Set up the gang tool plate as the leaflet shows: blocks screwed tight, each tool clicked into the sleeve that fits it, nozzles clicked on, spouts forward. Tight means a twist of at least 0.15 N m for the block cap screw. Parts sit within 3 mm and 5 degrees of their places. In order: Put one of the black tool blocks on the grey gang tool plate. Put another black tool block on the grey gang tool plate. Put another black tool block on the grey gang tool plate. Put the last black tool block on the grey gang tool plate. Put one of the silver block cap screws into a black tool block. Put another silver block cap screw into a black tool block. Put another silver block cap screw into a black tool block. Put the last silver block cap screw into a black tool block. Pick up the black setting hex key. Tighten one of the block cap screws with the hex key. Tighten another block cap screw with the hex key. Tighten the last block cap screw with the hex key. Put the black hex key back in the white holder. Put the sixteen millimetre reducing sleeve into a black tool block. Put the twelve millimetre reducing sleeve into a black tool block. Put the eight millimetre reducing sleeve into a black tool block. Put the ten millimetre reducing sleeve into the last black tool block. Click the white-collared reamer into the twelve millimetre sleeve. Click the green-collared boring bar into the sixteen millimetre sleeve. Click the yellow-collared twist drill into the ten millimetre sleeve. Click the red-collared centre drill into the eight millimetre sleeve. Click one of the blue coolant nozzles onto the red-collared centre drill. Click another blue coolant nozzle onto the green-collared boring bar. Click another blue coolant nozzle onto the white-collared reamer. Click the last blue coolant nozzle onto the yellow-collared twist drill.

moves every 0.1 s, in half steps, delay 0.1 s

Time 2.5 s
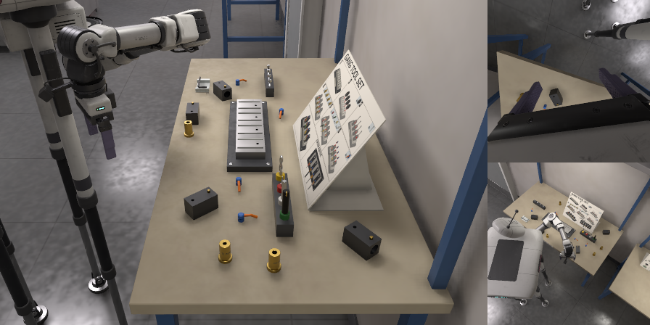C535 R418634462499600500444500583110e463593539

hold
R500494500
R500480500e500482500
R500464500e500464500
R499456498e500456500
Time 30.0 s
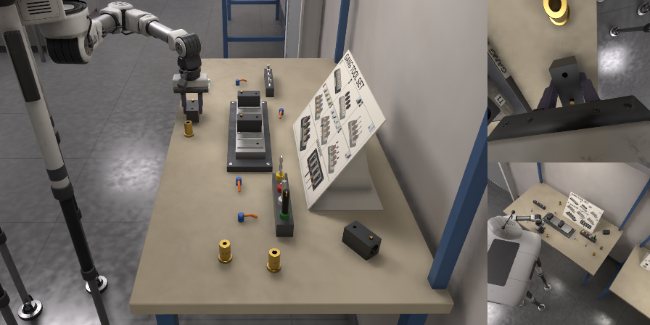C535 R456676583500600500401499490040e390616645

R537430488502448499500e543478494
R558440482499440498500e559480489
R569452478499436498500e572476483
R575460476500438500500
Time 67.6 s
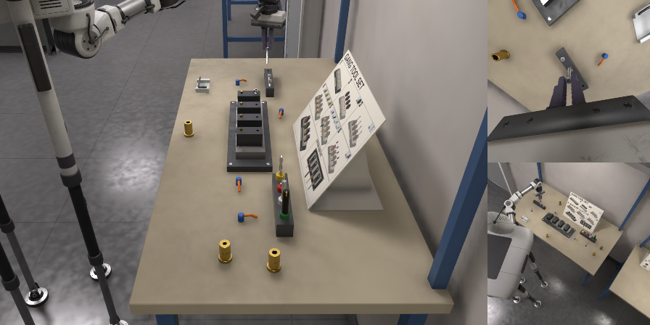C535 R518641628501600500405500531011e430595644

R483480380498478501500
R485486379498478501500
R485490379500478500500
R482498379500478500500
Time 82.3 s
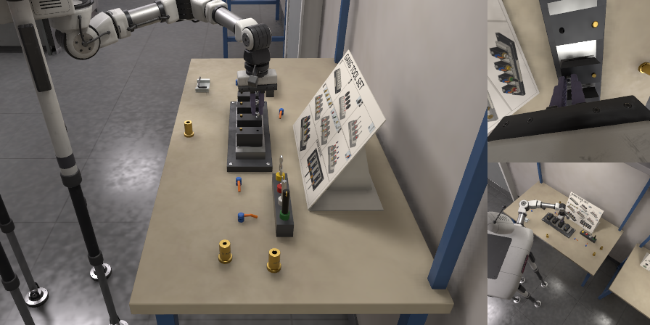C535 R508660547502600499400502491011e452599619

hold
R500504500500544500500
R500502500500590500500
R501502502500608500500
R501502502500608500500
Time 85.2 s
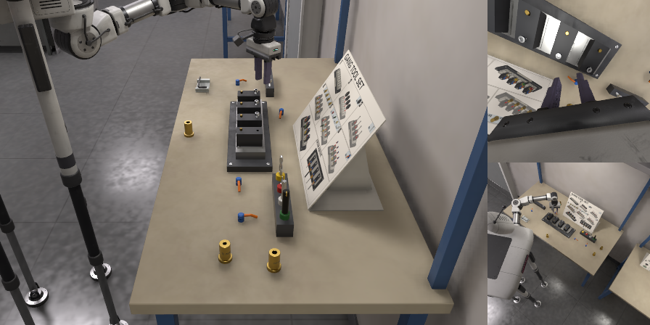C535 R514647582500600498435502576031e440596635

R518514614502478499500
R517520612500478500500
R516526611501478502500
R517530608503480501500
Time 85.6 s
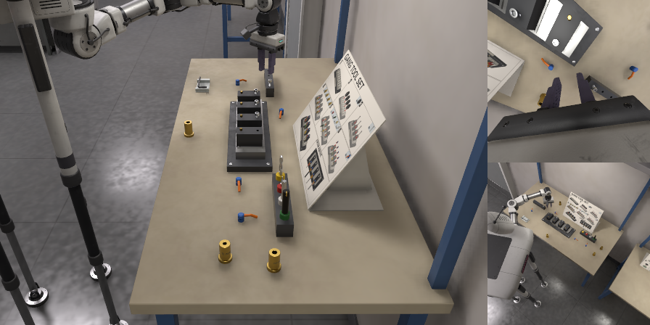C535 R518651607500600498423501564031e434599641

R515538602502480499500
R513544591502480499500
R511546569502484499500
R508544547502488499500
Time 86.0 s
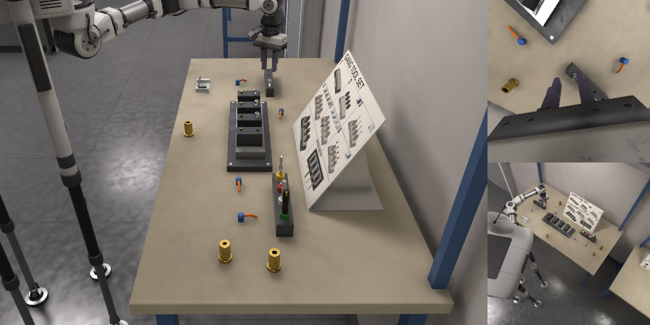C535 R521661627500600499415500553031e432603644

R504534526500492500500
R501524509500494500500
R499512503
R500504500
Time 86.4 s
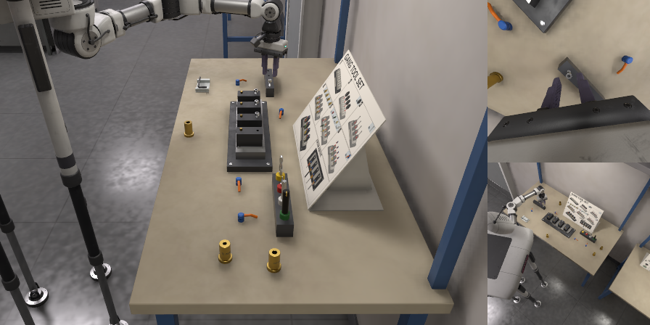C535 R522666630500600499413500549031e432606644

hold
hold
hold
R503512501
R504522502502502499500
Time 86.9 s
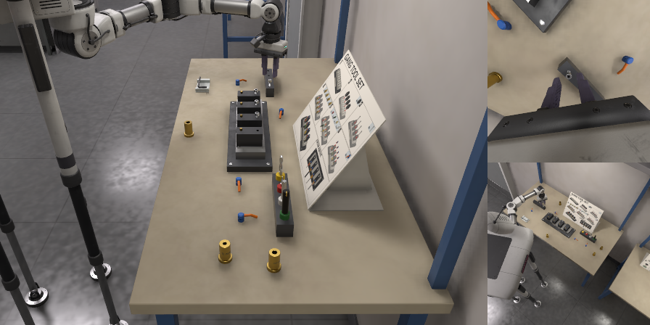C535 R522667630500600499413501549031e432607644

R503524501
R500520500
R500512500
hold
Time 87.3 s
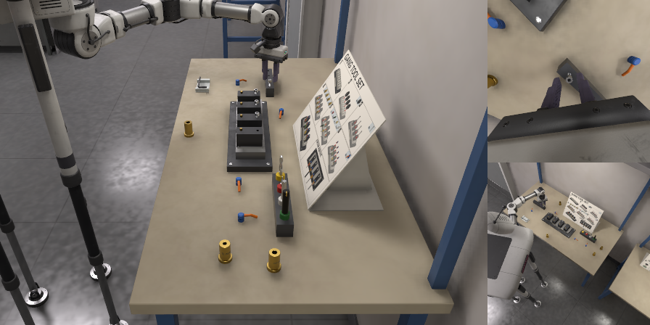C535 R522672630501600500413501550031e432609644

hold
R500500500500500500469
hold
hold
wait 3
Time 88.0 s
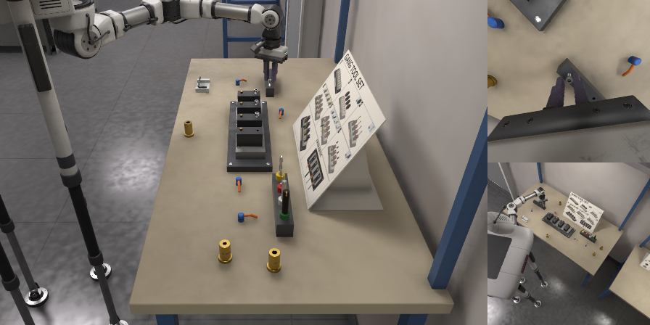C535 R522672630501600500413501550011e433609644

hold
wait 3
R500484500
R500470500
R500458500
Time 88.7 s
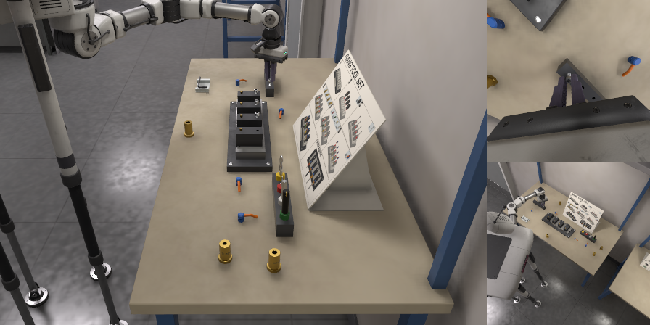C535 R522669630501600500413501550011e432607644

R500452500
R500450500
R499450498500498500500
R499444487500494500500
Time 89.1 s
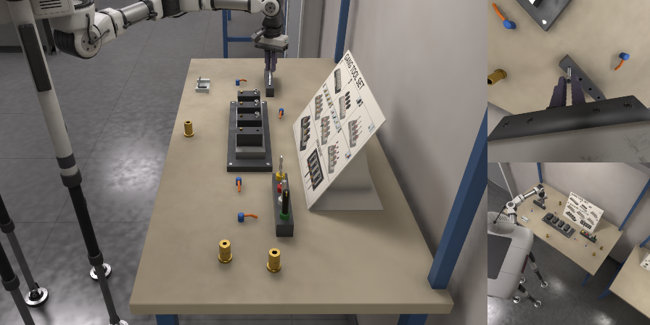C535 R522659630501600500413501549011e432602643

R497438469500492500500
R492442436500488500500
R489448405500482500500
R486460388499480503500e518480479
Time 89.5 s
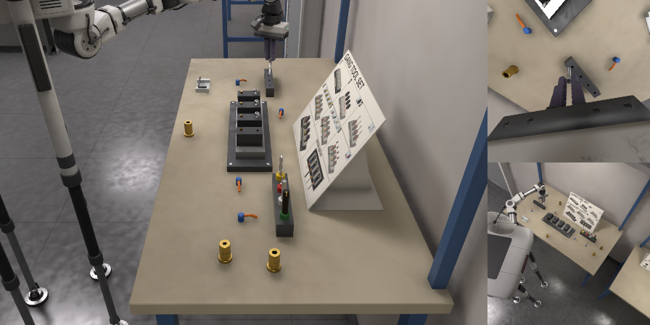C535 R521646620501600500409501542011e433595641

R485472384498480501500
R485480379500480500500
R485486379500482500500
R487490378498482501500
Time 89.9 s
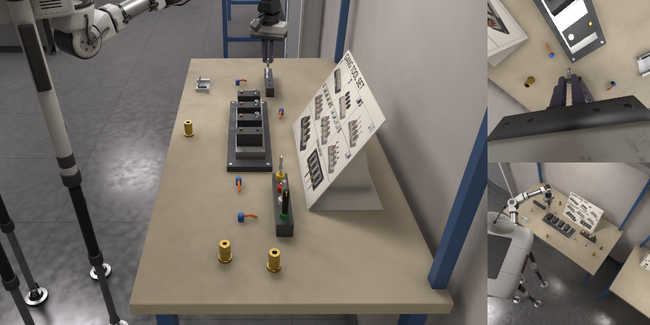C535 R517640594501600501404500528011e439591635

R487494378498480501500
R485496379500480500500
R485500379500480500500
R487504378500480500500
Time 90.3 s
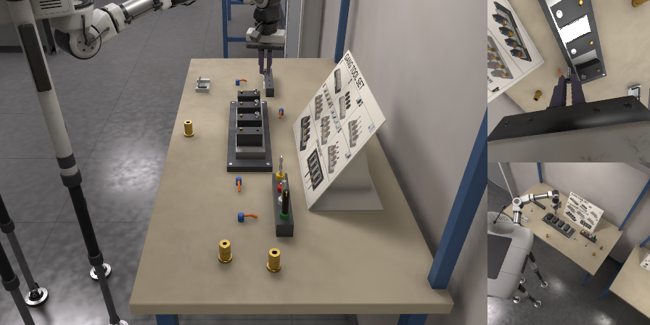C535 R514639567500600501401500513011e447589624

R488508380499482498500
R487510383499482498500
R487514390500482500500
R489518408498486501500
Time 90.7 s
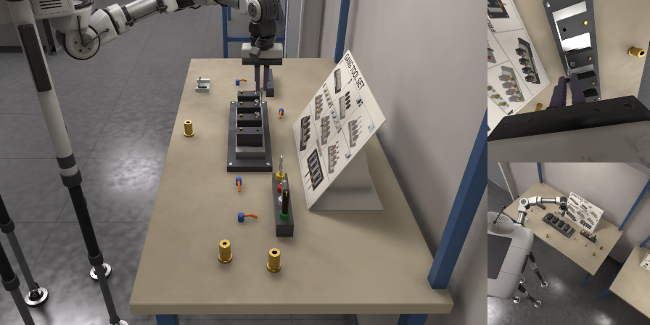C535 R510641541500600501400500499011e455588609

R491520430497488499500
R494520457499492498500
R498518478500496500500
R499510491500498500500
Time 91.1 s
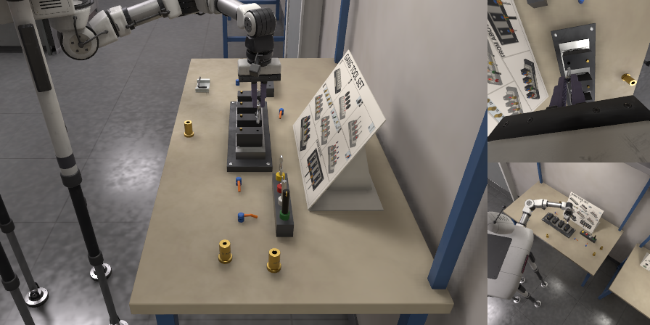C535 R508645527500600500400500491011e458590602

hold
R500500500
hold
hold
hold
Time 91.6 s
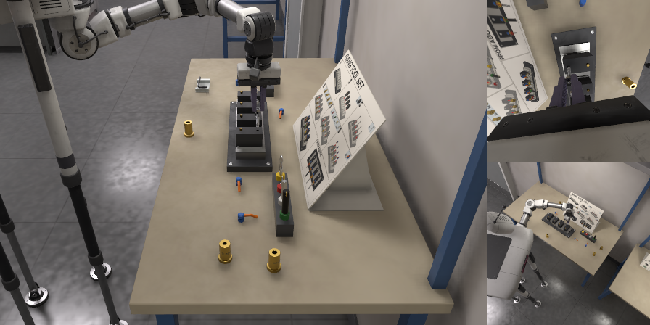C535 R509646527500600500400500490011e458590601

R500504500
R500510500499500498500
R500512500
R498510501
R500508500
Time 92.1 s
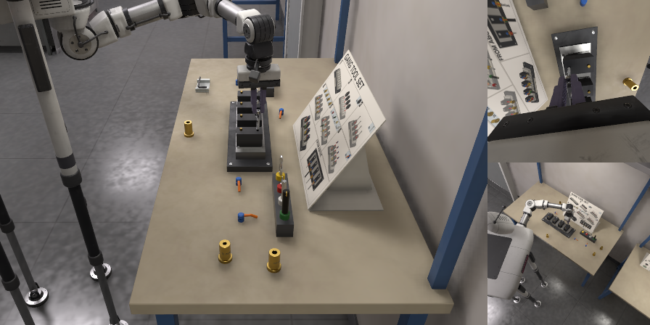C535 R509648527501600500400501490011e458591602

R500508500
R500508500
R500506500
hold
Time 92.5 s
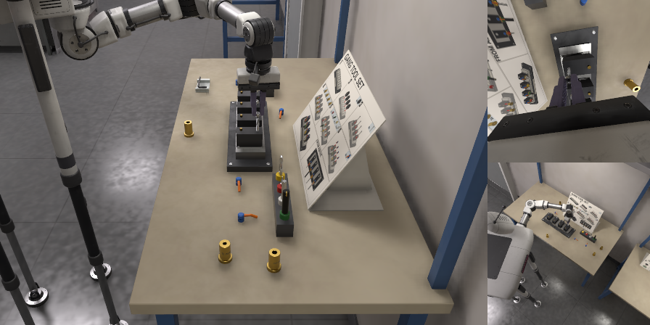C535 R508650527501600500400501490011e458592602

hold
hold
R500514500
R500528500
R500536500
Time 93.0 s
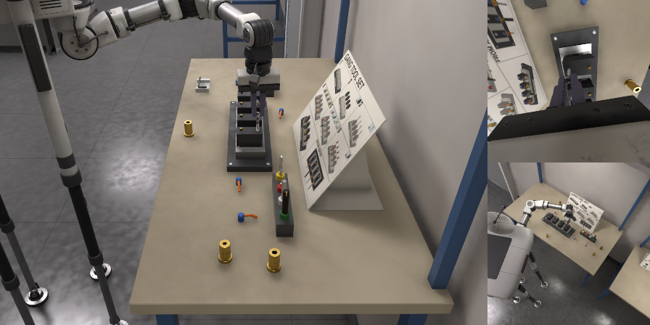C535 R508652527501600500400501490011e459593602

R500538500
R500534500
R500526500
R500514500
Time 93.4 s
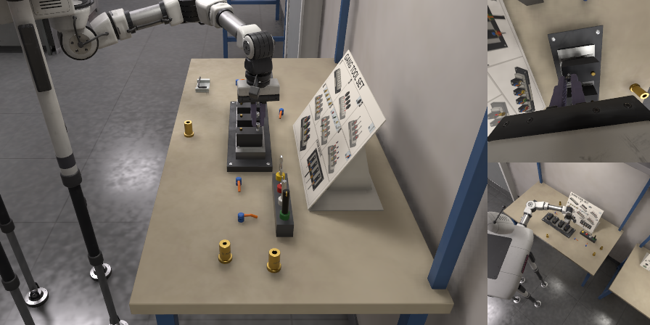C535 R509660527501600500400501490011e459597603

hold
hold
R500504500500544500500
R500504500500590500500
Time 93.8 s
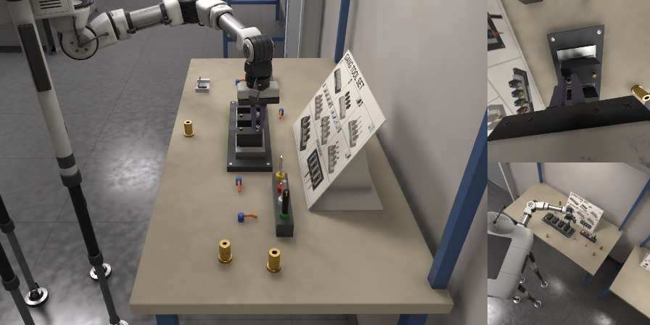C535 R509660527501600500400501494011e459597603

R500504500500608500500
R502504499500608500500
R502502499500608500500
R502502499500602500500
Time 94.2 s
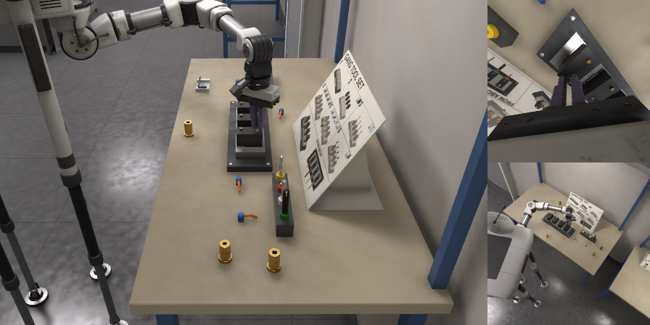C535 R509661527501600499426501567011e459600603

R502502499500564500500
hold
R502502499500504500500
hold
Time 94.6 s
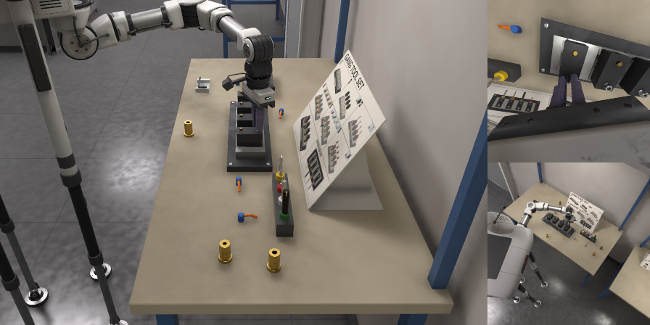C535 R508661527501600499456501590011e459600603

R502502499500502500519
hold
hold
hold
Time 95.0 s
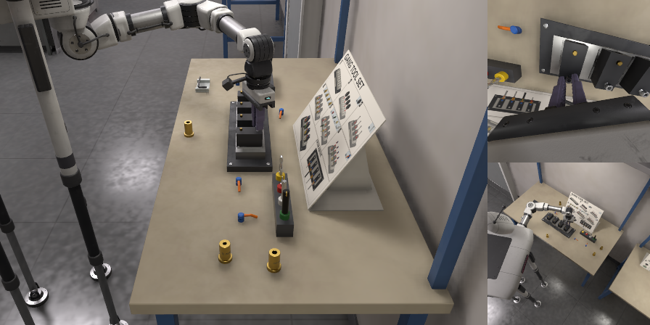C535 R509661527501600499457501590028e460600603

hold
hold
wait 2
R498484501500498500500
R497464507500496500490
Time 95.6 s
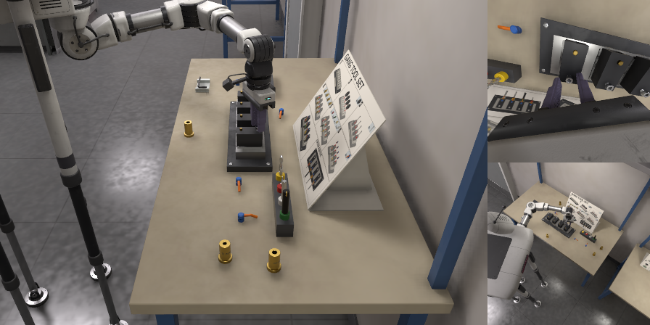C535 R509661527500600499457501590030e459600603

R487444527500488496500
R475434554499480491500
R463444583500476488500
R455462600500474488500
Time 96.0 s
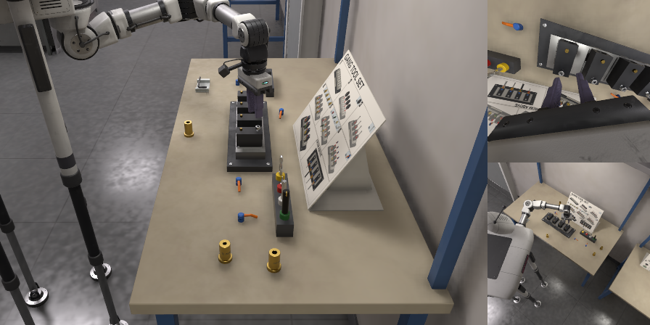C535 R505648535506600499447504585024e453592616

R450478608498472489500
R448488612497472488500
R446494613495472489500e405504601
R446500613495472489500e399508590
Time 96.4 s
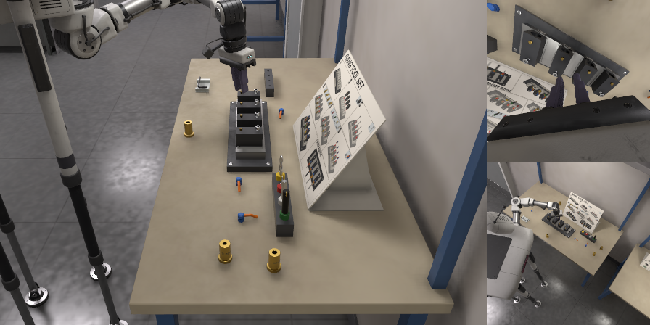C535 R494644559516599499432512572020e434589639

R448506612495472489500e388512585
R447508610495474489500
R448512609495474489500
R448516609494472490500
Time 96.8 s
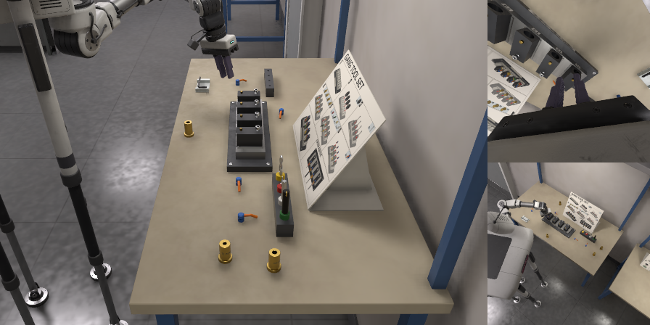C535 R483645584525597499420521556020e408592656

R448518609492472488500
R448522609492474488500
R448526609492474488500
R449530606491474489500
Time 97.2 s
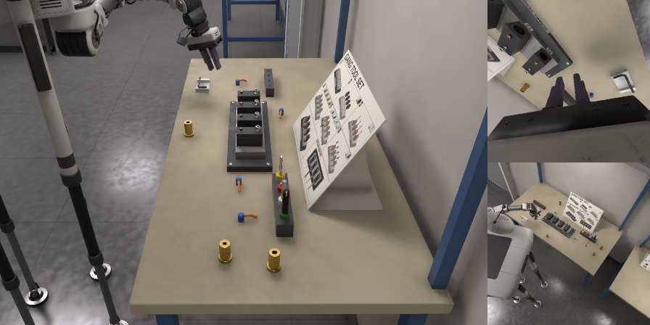C535 R472649608534594499413532537020e377601664

R451534605490476488500
R454540603490476488500
R455548597490474488500
R459554588491476489500
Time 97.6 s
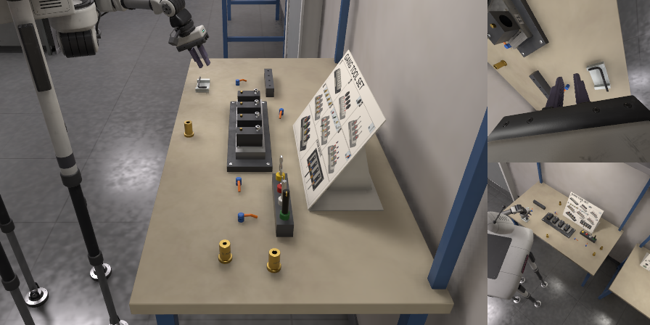C535 R461657631543590499411542517020e348614661

R469556567492480491500e430562469
R479554544493484493500
R489542524494490494500
R496528509498494497500
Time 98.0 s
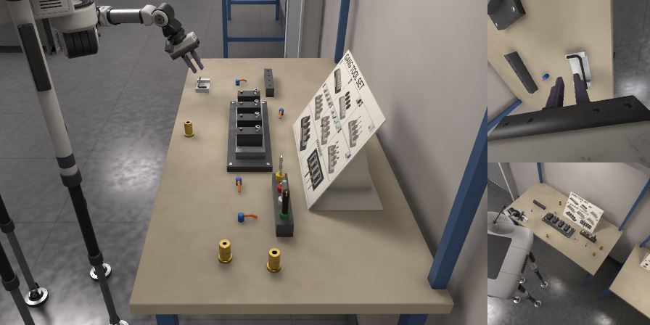C535 R455669644549587500413549502020e336626655

R499514503
hold
hold
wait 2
R499514503499498498500
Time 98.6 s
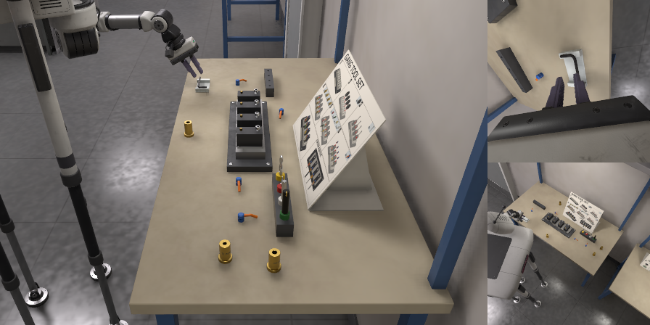C535 R455672645550587500413550500020e336627655

R499528506
R499536506
R500538504
R502532503
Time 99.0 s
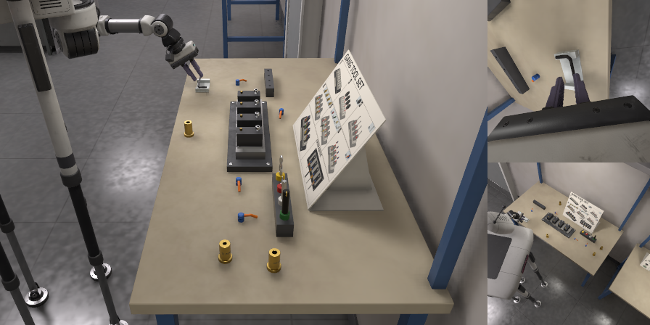C535 R455678646550586500414550499020e335631653

R506524501
hold
R502504499
R500500500
